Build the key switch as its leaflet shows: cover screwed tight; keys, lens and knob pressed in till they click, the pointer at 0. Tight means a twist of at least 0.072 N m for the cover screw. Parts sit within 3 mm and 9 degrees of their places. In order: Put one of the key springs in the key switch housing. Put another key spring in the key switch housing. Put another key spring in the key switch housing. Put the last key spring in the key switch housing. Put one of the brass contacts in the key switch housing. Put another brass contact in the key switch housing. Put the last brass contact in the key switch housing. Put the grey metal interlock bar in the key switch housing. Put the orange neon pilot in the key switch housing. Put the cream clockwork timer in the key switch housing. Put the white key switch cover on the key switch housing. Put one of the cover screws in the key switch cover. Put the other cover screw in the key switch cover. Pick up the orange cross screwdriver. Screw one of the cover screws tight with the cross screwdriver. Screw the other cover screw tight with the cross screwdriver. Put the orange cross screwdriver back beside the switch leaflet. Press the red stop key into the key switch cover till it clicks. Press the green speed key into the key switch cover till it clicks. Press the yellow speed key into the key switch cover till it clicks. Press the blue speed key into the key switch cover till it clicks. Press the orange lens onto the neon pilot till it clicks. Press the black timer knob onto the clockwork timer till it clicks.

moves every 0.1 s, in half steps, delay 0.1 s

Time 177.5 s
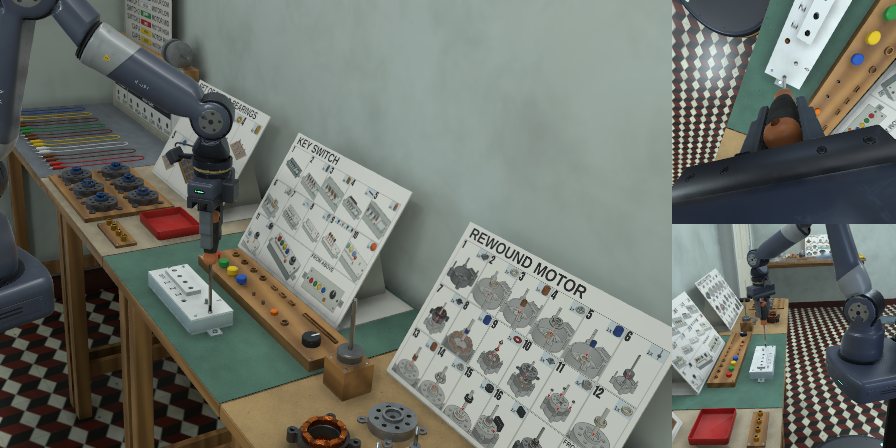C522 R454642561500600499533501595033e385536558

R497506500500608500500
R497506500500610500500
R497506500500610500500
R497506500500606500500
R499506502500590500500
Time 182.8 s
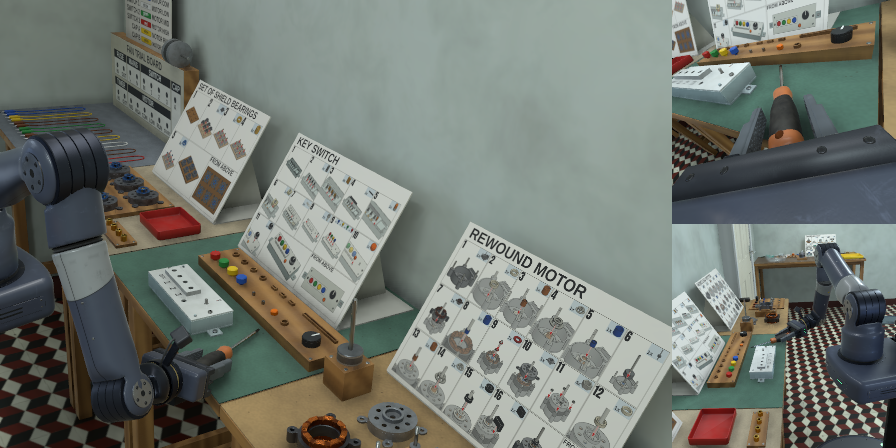C522 R461682528543530585589499455050e413588499

R497500498454500524500
R497500498455500522500
R497500498459500520500
R497498498468500517500
R498498496480500510500
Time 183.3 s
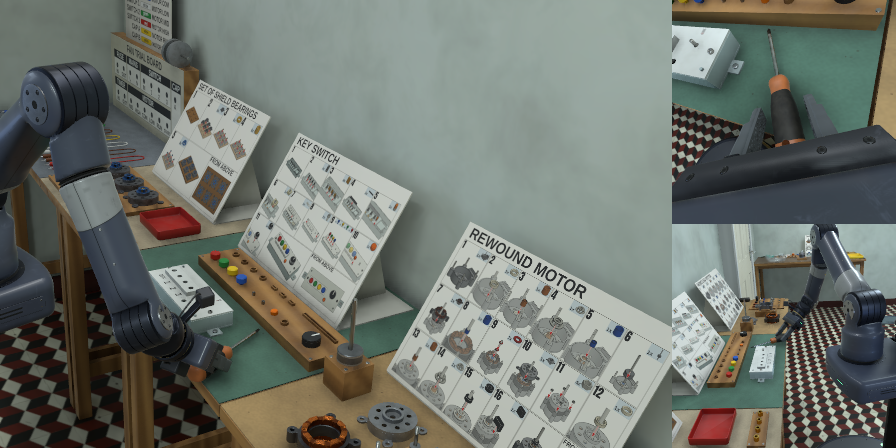C522 R461683527533569564589499454050e410568512

R498500499489500505500
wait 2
R500498500
hold
R499502502
R499508502
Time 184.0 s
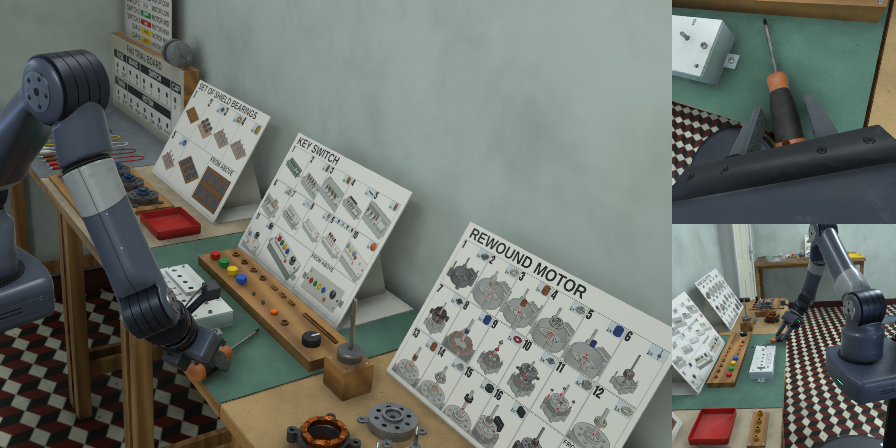C522 R460683527531574559589499454050e409565515

R497510500500500500460
R497506500500500500460
R499502502500500500460
R499500502499500502462
hold
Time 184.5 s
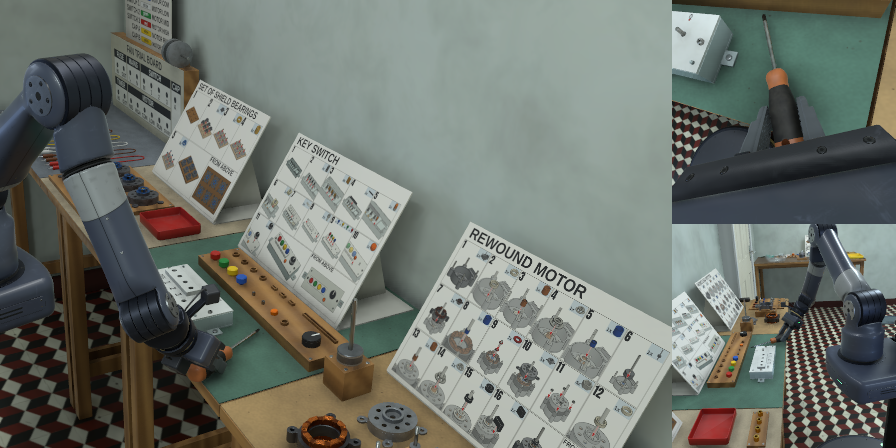C522 R460684527531574560589500454033e410566515

R499498502500500500500
R500492500
R500482500
R505462503500502500500
R515440506500506500500
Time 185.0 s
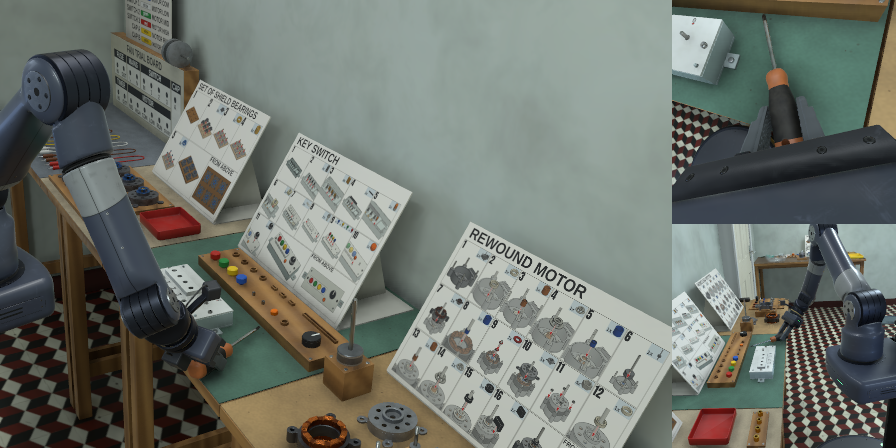C522 R460682527531575559589500454033e409565515

R535436510500512500500
R559450517501518498500
R582470526501524498500
R594488530500528500500
R598496535500530500500
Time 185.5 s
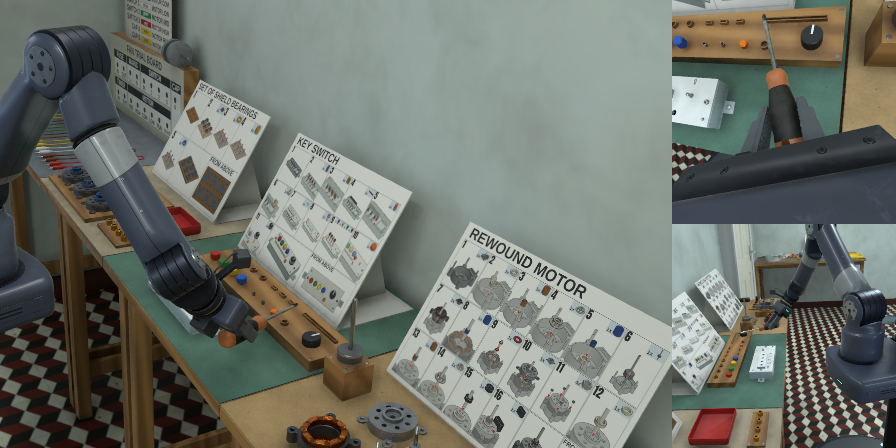C522 R476669531540575554580500441033e407558524

R599498541500528497500
R596500544500524497500
R593500545500520500500
R593498549500518500500
R590498552500516497500
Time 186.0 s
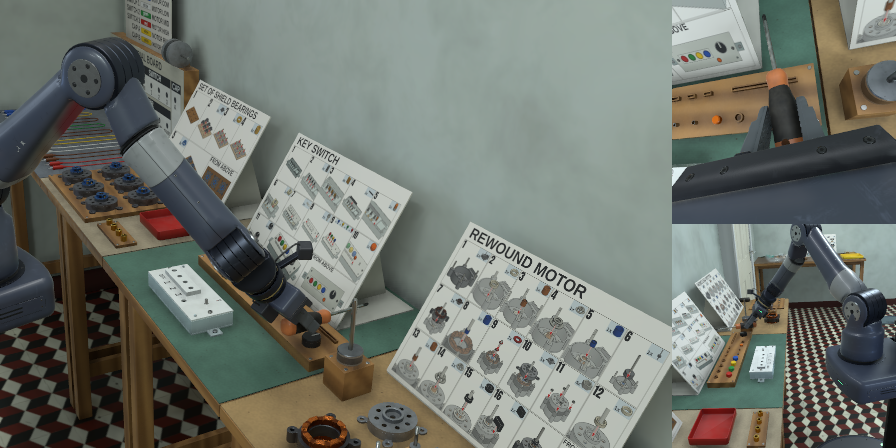C522 R503669543550575543565500424033e417563534

R588500556500514497500
R589500558498512499500
R582502554498510499500
R570504547500508497500
R548516532
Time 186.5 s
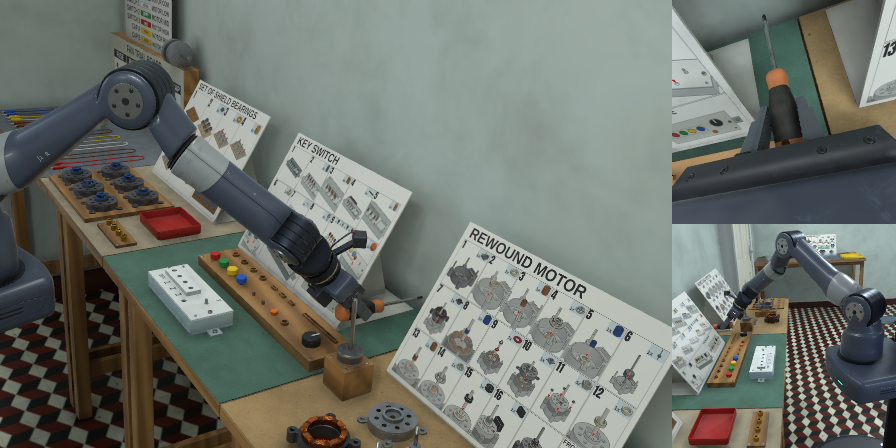C522 R526670558555575537556499417033e426573545

R524534517500502500500
R511546505
R502546501
R497542500
R498532499
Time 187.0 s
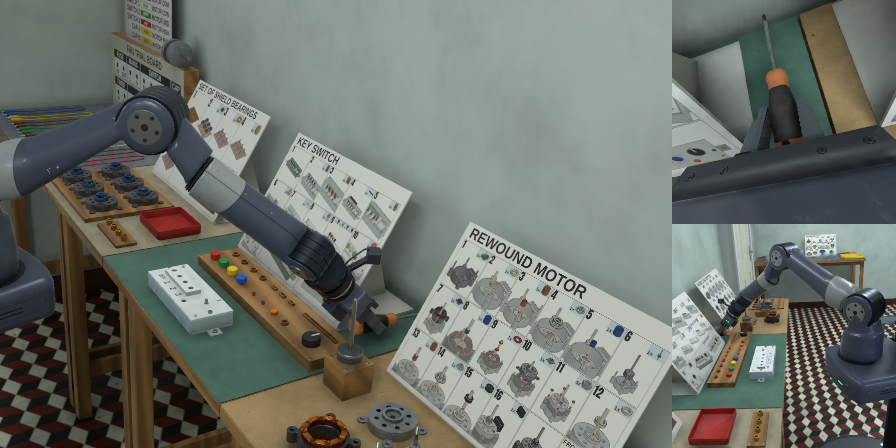C522 R532680561556575536555499416033e432583547

R498520499
hold
R497500500
hold
hold
R497500500500500500517
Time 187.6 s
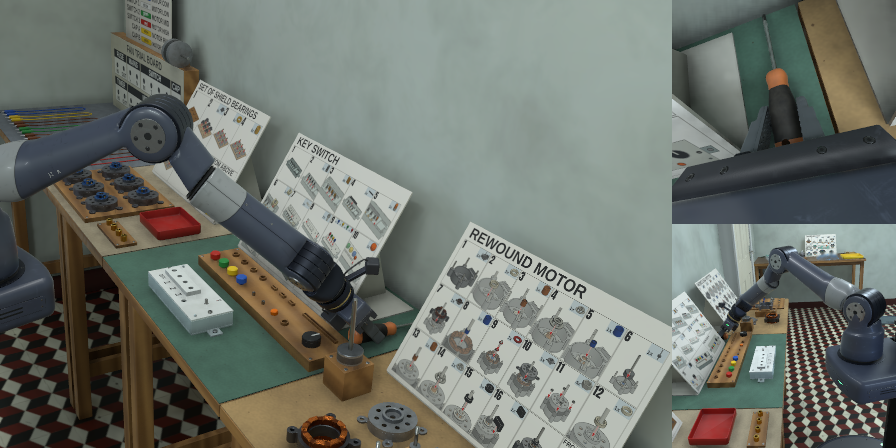C522 R532684561556575536555499416033e434587547

hold
hold
hold
R498490499
R498478499
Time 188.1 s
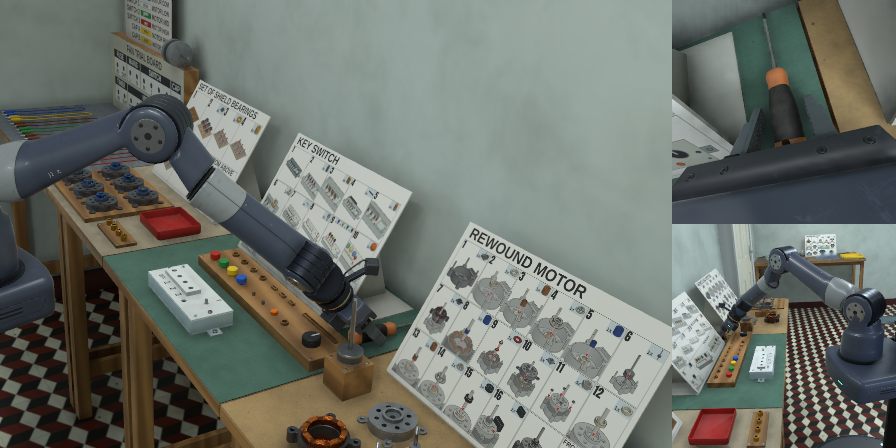C522 R532684561556575536555499416050e434587547

R494464498498498503500
R486450492494496508500
R472446487487492515500
R454460485479486527500
R433472494474476533486
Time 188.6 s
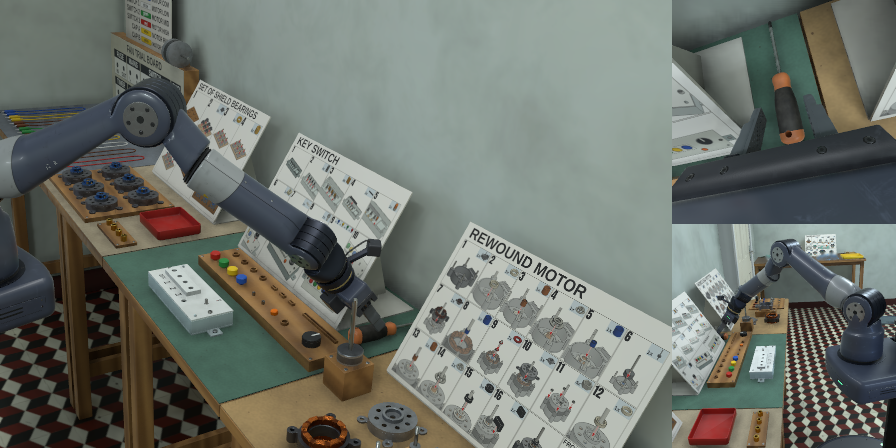C522 R529674559550580533557498418050e430579547

R415474513471466533500
R406476536472456529500
R408482557476450520500
R410486571482448514500
R414490576486450510500
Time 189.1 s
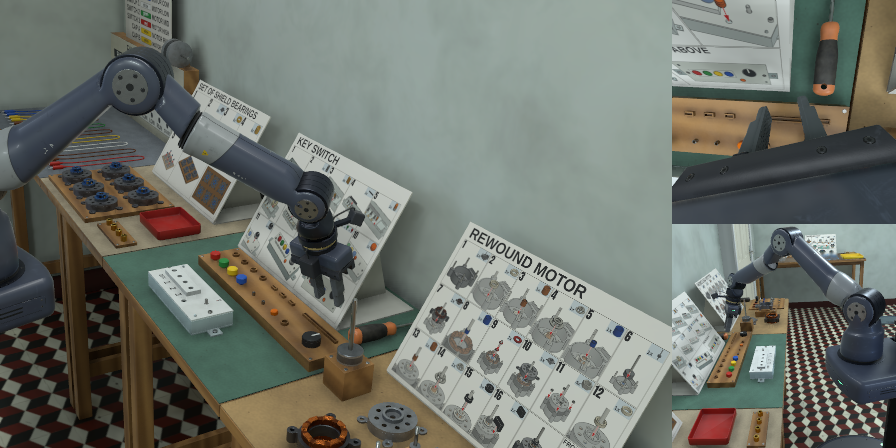C522 R507668565518596522582498442036e424568554

R415492577487452508500
R418490577487454505500
R421490576485456504500
R421492576485456504500
R423492573486458502500
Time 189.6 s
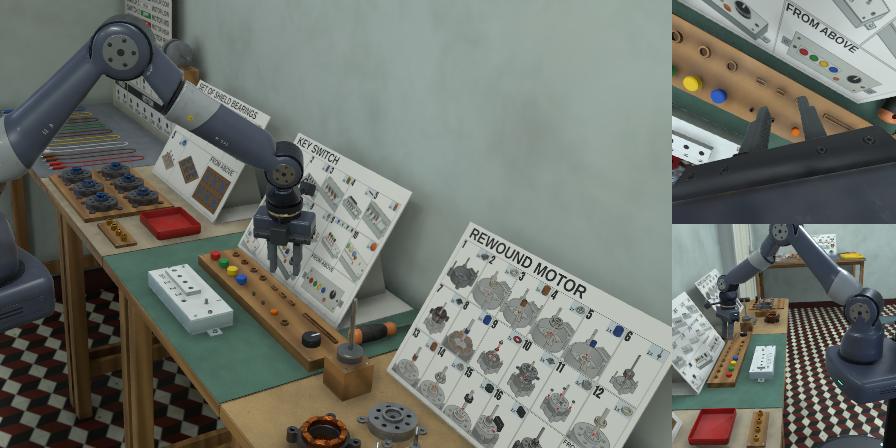C522 R485666586504599513599498483036e415558568

R426492570489460502500
R428490569492460501500
R424490571493458500500
R421492574496458499500
R423492573497458500500
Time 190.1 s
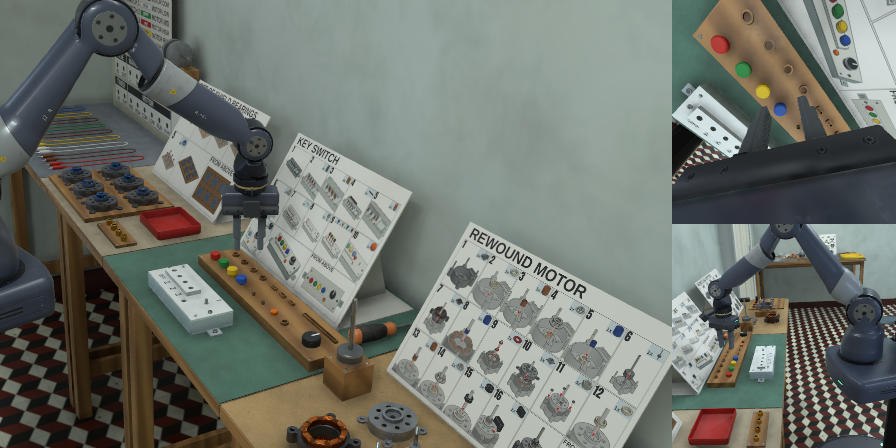C522 R465663607500600503597499523036e405551580

R431496566497460500500
R441508556497466500500
R460526538498478499500
R481544516500490500500
R492548504
